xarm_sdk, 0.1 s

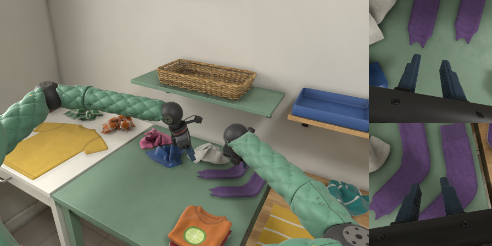R 874 -308 906, 50 -1 -87, 0 -100 1, 31. L 796 -127 927, 24 -34 -91, -83 -56 -1, 31. Base. Camera -31 -546 1558, 77 43 -46, 50 -87 3
right.set_servo_cartesian([873.9, -307.8, 906.1, 179.6, -29.8, 0.2])
right.set_gripper_position(237)
left.set_servo_cartesian([795.6, -126.6, 927.5, -179.4, -24.5, -56.4])
left.set_gripper_position(238)
base.move(0.0, 0.0, 0.0)

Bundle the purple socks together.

right.set_servo_cartesian([891.9, -305.0, 896.8, 179.7, -30.7, 0.1])
right.set_gripper_position(214)
left.set_servo_cartesian([806.3, -132.2, 916.6, -179.6, -23.8, -56.8])
left.set_gripper_position(215)
base.move(-0.1, 0.0, 0.0)
